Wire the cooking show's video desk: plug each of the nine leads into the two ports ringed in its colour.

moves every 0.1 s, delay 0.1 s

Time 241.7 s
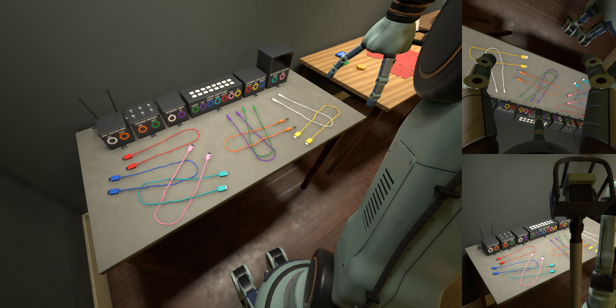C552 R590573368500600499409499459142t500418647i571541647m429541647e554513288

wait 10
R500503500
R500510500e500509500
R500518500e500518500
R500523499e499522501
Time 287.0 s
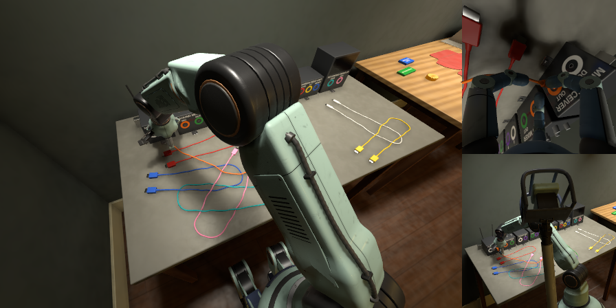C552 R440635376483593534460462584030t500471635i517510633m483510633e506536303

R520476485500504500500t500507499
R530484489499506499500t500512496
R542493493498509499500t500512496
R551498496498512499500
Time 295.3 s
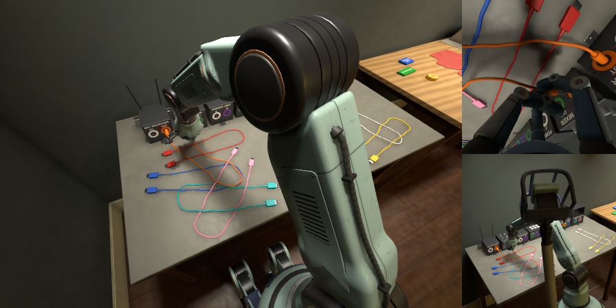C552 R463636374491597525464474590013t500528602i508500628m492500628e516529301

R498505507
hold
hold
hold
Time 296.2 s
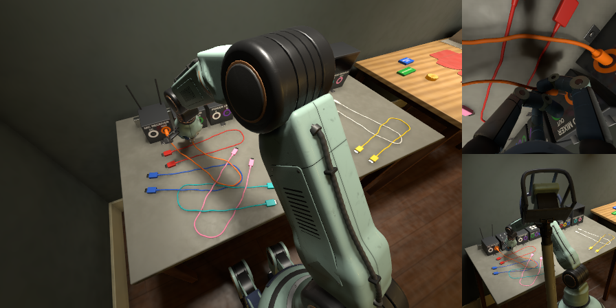C552 R461639378490596526465472589013t500528602i508500628m492500628e514532304

R494497504501500500500
R497499505501500501500
R501503505
R502504505
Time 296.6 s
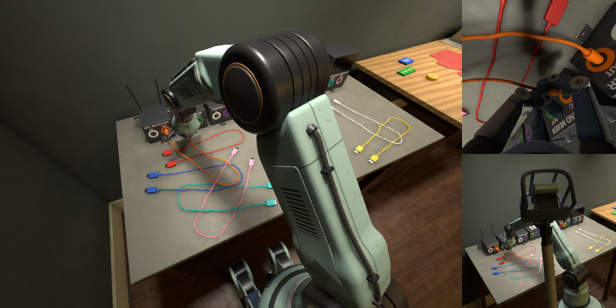C552 R459639380489596527465471589013t500528602i508500628m492500628e513533305

R501503505
R499501505
R498499504
hold
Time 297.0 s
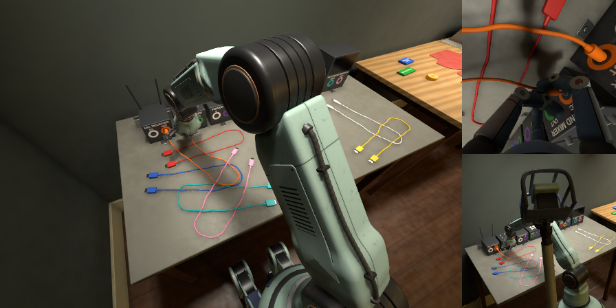C552 R459640382489596527465471589013t500528602i508500628m492500628e513534306

hold
R500500500
hold
hold
R499500503502500501500
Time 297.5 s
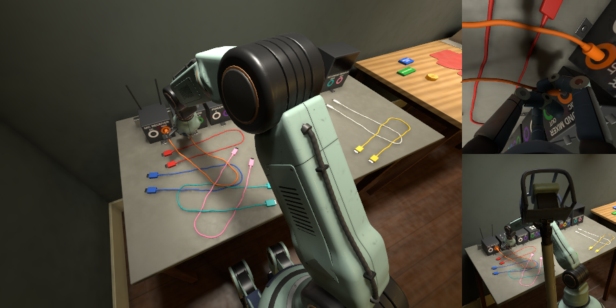C552 R459639382489596527465471589013t500528602i508500628m492500628e513534306

R497500506504500501500
R497500507505500502500
R496500508505501503500
R496500509504500502500
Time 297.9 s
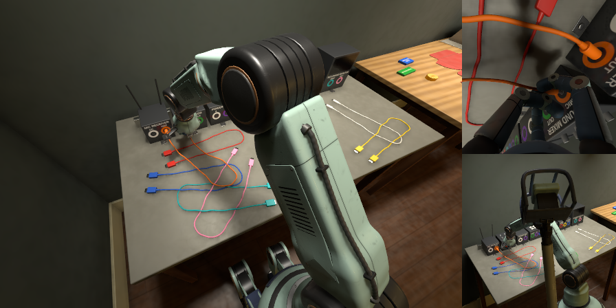C552 R458639384487594531465466588013t500528602i508500628m492500628e513534306

R496500509503500501500
R495499511502500501500
R494500512t500500501
R494500513m516503491
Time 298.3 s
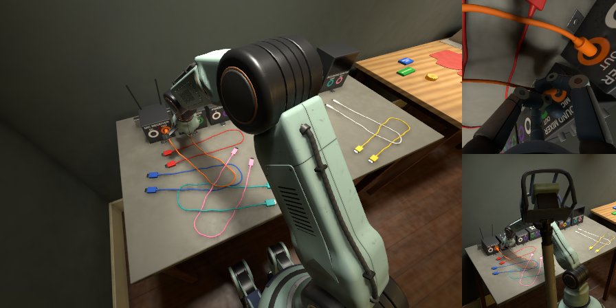C552 R457639387486592535466462586014t500528602i508497626m492497626e512535307

R495500512t500500499
R495500511
R495500511i487504493
R497500507
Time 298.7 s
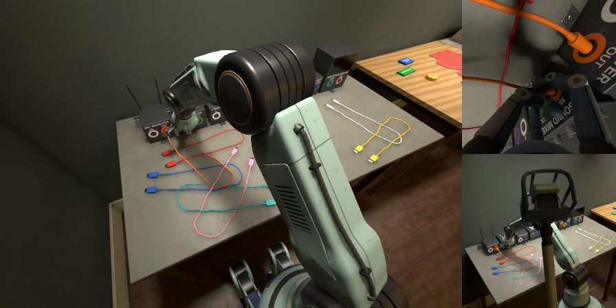C552 R456640390485592535466462586016t500528601i507494625m491495625e511537309

R500500502
R501500498
R502499495
hold
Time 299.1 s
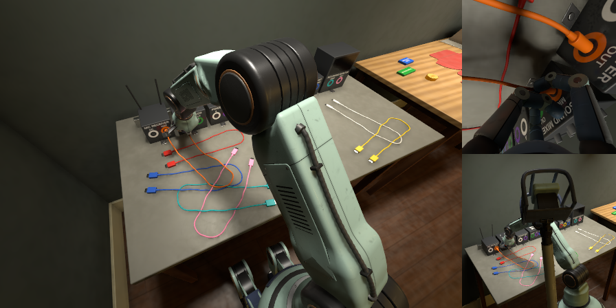C552 R456640389485592536467461586014t500528601i508496626m492496626e512536308

R500500499t500500501
Rm516500489
hold
Rt500490512i502507505m496506505
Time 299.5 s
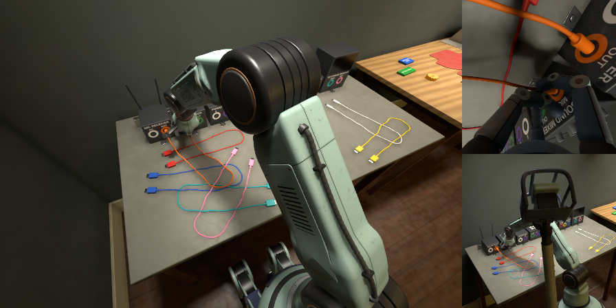C552 R457639388485592536467461586013t500528602i509499627m493499628e512535307

R499500500t500463528i510513506m488511506
R499500501t500458527i511515506m486513506
Rt500467518i512514506m487513505
Rt500473511i505506502m495507502
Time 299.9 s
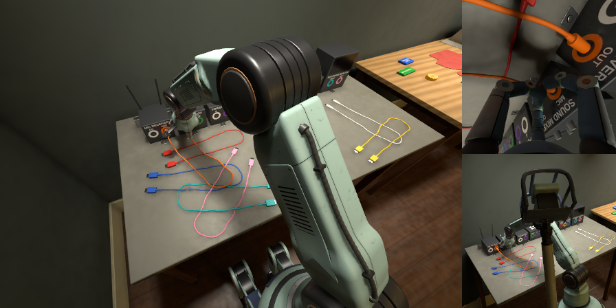C552 R456638388485592536467461586015t500496624i518512633m481510634e512535307

R502503497t500474511i499499499m502500499
R503500494t500474511i497496498
R505491490t500478510m504497499
R508479484t500483508m502498499
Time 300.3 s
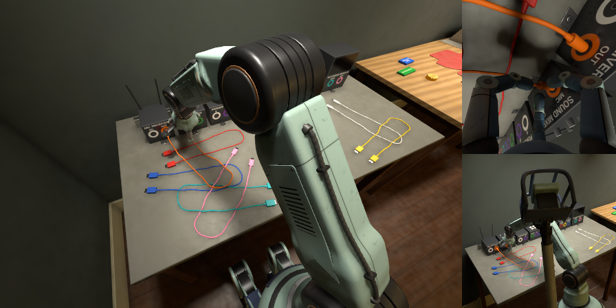C552 R457637386485592535467462586026t500478631i518511633m482511633e513534306

R513463479500499499500t500491505i499499500
R518452475499498499500t500508499
R523448474497496499500t500514496
R528447475496494498500t500514496
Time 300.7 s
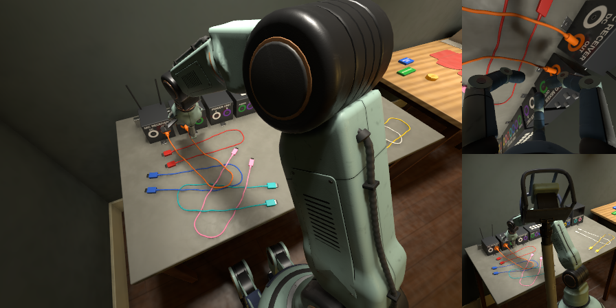C552 R463620377485593535464462585030t500470636i517509633m483510632e520524296

R533451479494491497500t500508497
R538459484492489495500
R544472492490485494500
R549487500488482492500
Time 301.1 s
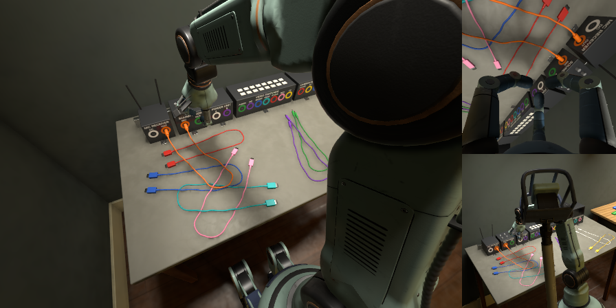C552 R481599369486597522447474581022t500481633i517509633m483510632e534514284

R548504509488481491500
R541519517490482490500
R528533523493485492500
R516544526495490494500
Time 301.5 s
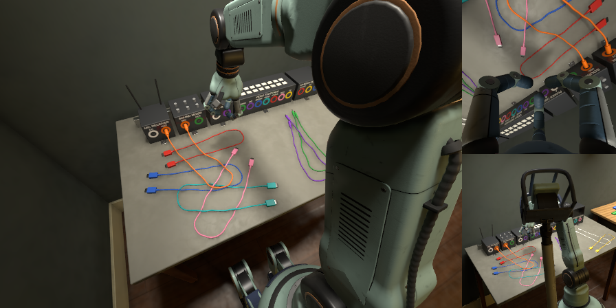C552 R497604373493600506427491568022t500481633i517509633m483510632e534516290

R511549526496493495500
R513550524498495496500
R522546518499497498500
R528537511500498499500
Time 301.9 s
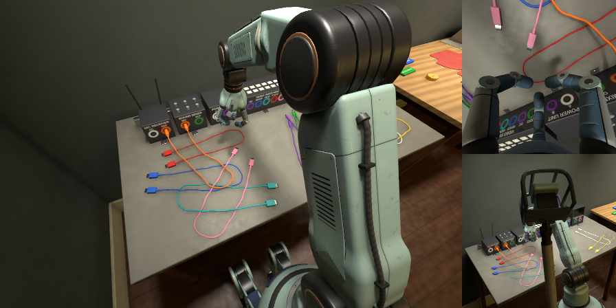C552 R504625383499600499420500561022t500481633i517509633m483510632e530527306

R525525506
R517515503
R508507501
R503502500
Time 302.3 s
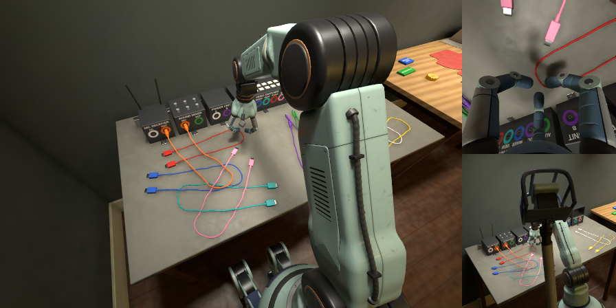C552 R513635386500600499420500560022t500481633i517509633m483510632e532531311

hold
hold
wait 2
R498507497
R496516494
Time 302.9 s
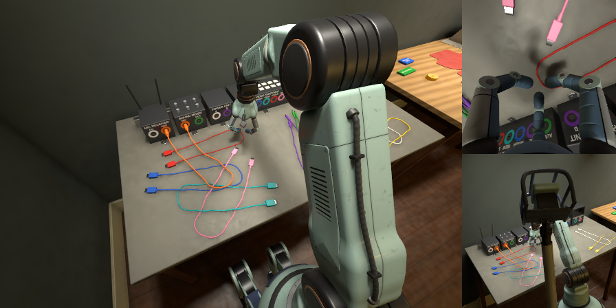C552 R514635386500600500420500560022t500481633i517509633m483510632e532531311

R495525493
R495530494
R497525496
R499513499
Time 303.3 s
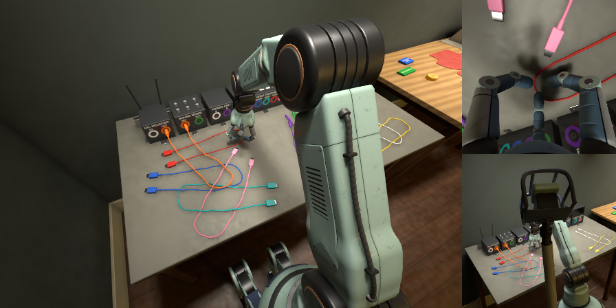C552 R512646383500600500420500560022t500481633i517509633m483510632e531533313

R500505499
hold
R500500500
hold
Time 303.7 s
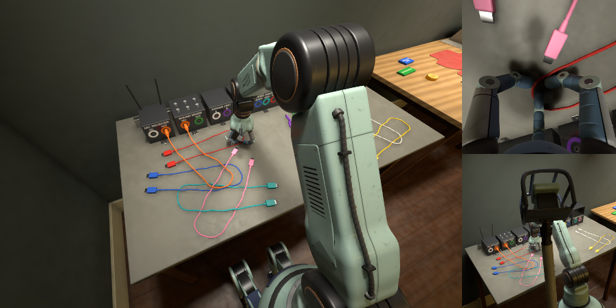C552 R512649382500600500420500560022t500481633i517509633m483510632e530534315

Rt500504500i495498500m504498500
hold
R500501500t500504500i495498500m504498500
Rt500504500i495497500m504498500
Rt500504500i496497500m504498500
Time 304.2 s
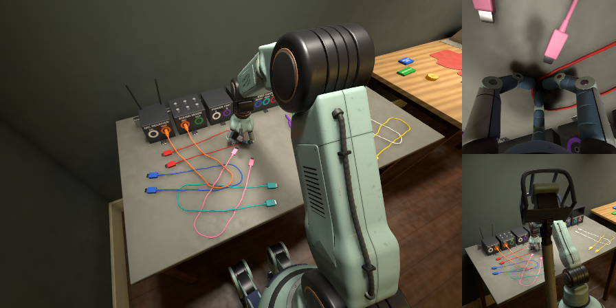C552 R512649382500600500420500560014t500485633i512507633m487508632e530534315

Rt500504500i496497500m504497500
Rt500504500i495497500m504497500
Rt500505500i495497500m504497500
Rt500505500i495497500m505497500
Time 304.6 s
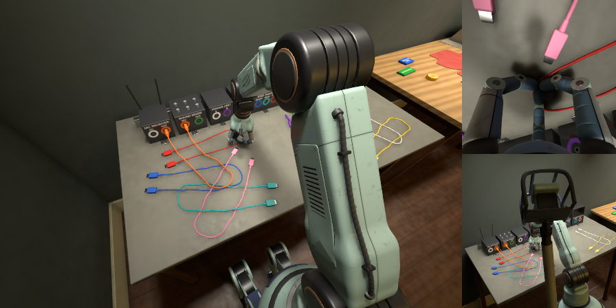C552 R512649382500600500420500560004t500489633i508505633m491505633e530534315

R500500500t500504499i495497499m505497499
R500499500t500501498i499499498m505497499
R499495500m506496499
R497489499m506496498
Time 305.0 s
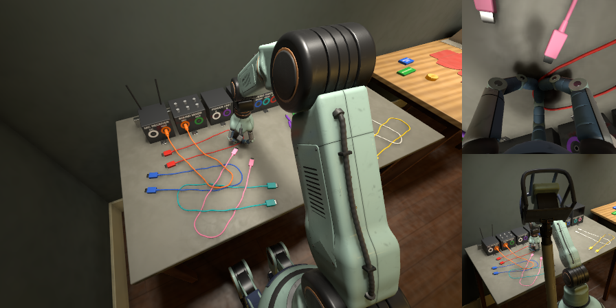C552 R512649382500600500420500560001t500490634i507504634m493504634e530534314

R489481497i498499499m503499498
R479474494t500505497i495497497m505498495
R470464492t500507496i492496495m507497493
R464456491t500508495i492495493m509495492
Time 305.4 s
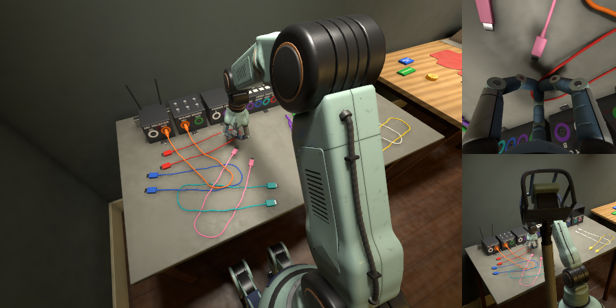C552 R505639381500600500420500560000t500490633i506504633m494503634e529531311

R460451490499500500500
R459451489
R459451489i492495494
R461452489
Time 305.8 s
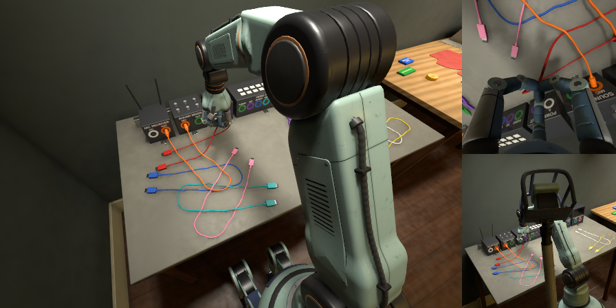C552 R487618376500600499420501560000t500491633i506504633m494504634e526527304

R462451489
R467451489
R480448488
R496446486
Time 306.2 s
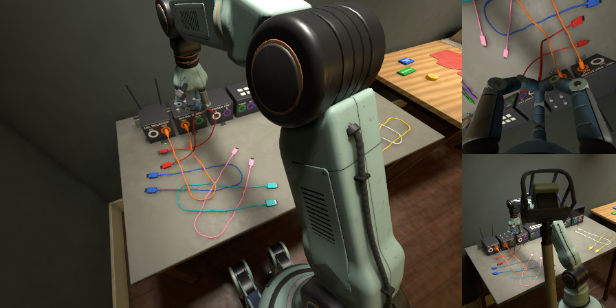C552 R472595371501600499420501560000t500491633i506504633m494504634e521526300

R513447485
R525450485
R529452487
R526456489
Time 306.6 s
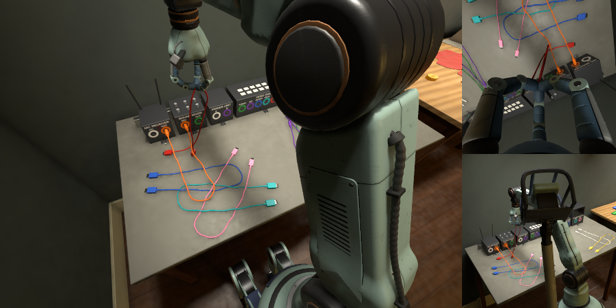C552 R479572365500600499420500560000t500491633i506504633m494504634e525521294

R518462493501500500500
R511466496503500501500
R507468498505500503500
R506466498507500504500
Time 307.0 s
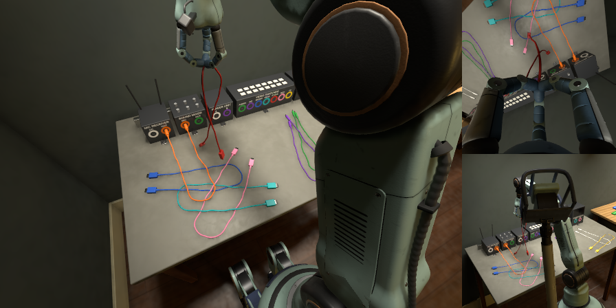C552 R486556362498600503420497559000t500491633i506504633m494504634e530517289

R504462499509500505500
R501459500509501505500
R500467500506501503500
R500479500504500502500
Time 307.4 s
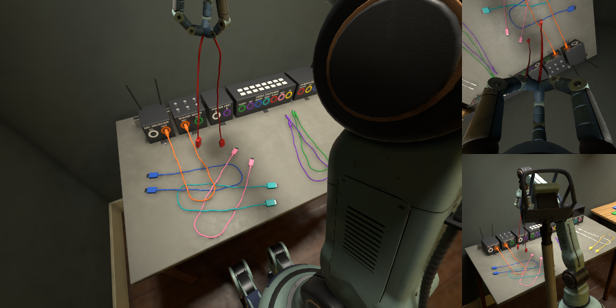C552 R487539363491598515421484559000t500491633i506504633m494504634e533515285

R500490500
hold
hold
hold
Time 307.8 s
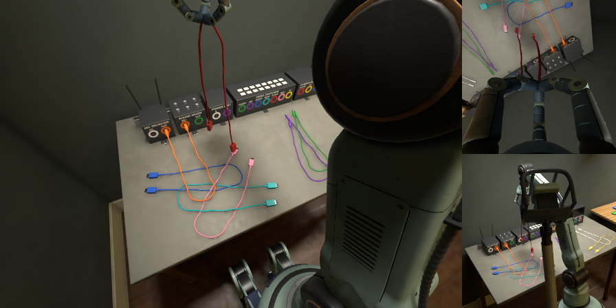C552 R487535362490598518421481558000t500491633i506504633m494504634e532515285

hold
hold
hold
hold
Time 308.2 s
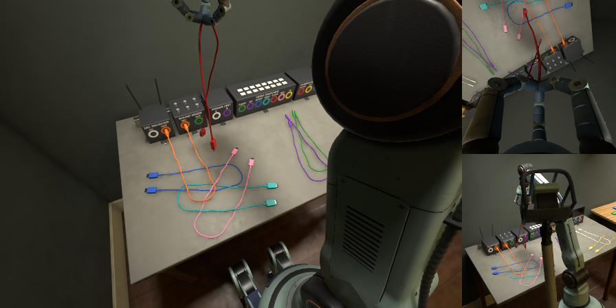C552 R487535362490598518421481558000t500491633i506504633m494504634e532515285

R503500501500498499500
R507500502500496499500
R513500504501494498500
R519499506502491498500
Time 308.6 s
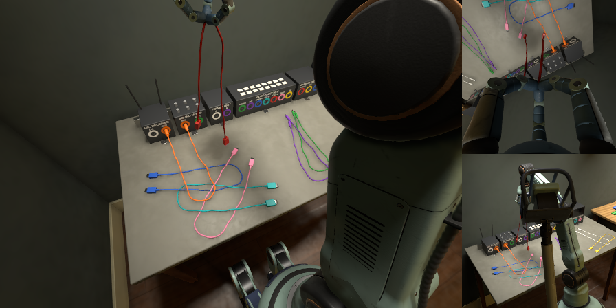C552 R489535363490598517418482555000t500491633i506504633m494504634e533515285

R525499507502488497500
R529500508502486496500
R534501511502483494500
R539500512502481494500
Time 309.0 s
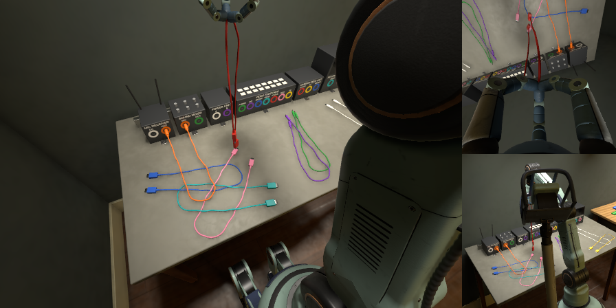C552 R502535367492598518407486534000t500491633i506504633m494504634e537513284

R545500513502478493500
R549500514503476492500
R550500515503476492500
R548500514502477492500
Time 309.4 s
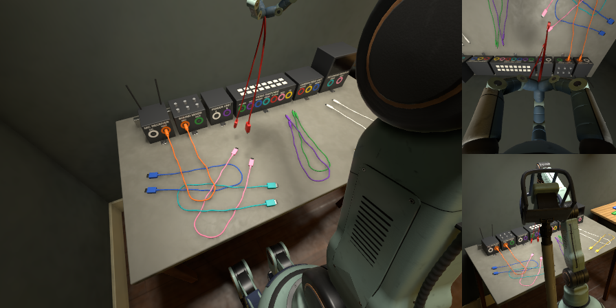C552 R521535373495598519400494504000t500491633i506504633m494504634e540513284

R542501513501479493500
R537501511501482494500
R530500509501485495500
R525500507501488495500
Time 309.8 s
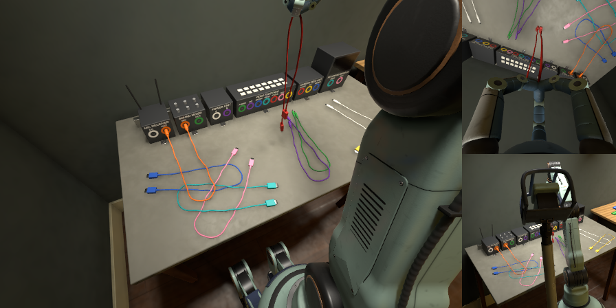C552 R539536378497598520403502475000t500491633i506504633m494504634e544514287

R521500506500490496500
R518500505500491497500
R510500503500495498500
R503500501
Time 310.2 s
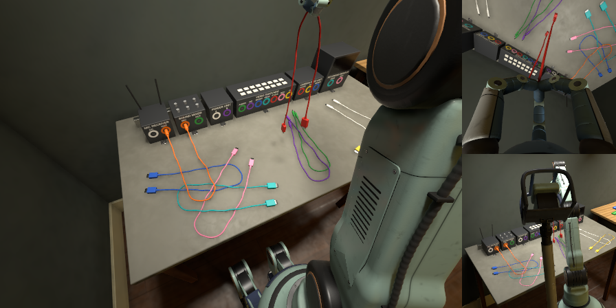C552 R548536380499598520408507460000t500491633i506504633m494504634e546515291

hold
hold
hold
B499498500
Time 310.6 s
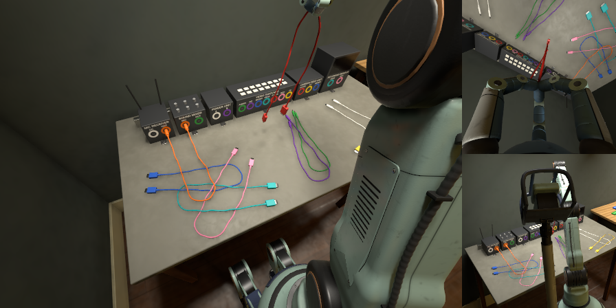C552 R548536381499598520408507461000t500491633i506504633m494504634e546515291

B499494500
B499489500
B499483500
B499477500
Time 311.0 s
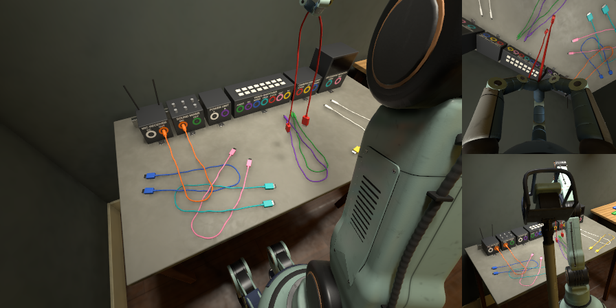C552 R548535381499598520408507461000t500491633i506504633m494504634e546515291

B498473500
B498470500
B498467500
B497465500
